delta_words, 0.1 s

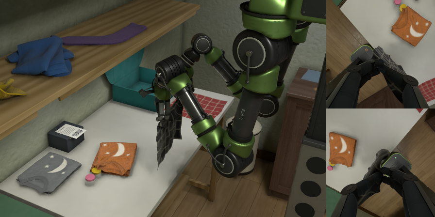R 91 743 1397, 0 100 0, 95 0 30, 0, tips 0 -7 142, 12 8 145, -12 9 145. L 14 743 1241, 0 100 0, -33 0 94, 0, tips 0 4 141, 12 -2 143, -12 -7 145. Base. Camera 1040, 1 49 87, 100 -3 0

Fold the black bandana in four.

R right 0t500514493i500487495m500486494 L right 0t500487493i500509496m500514494 B501440500
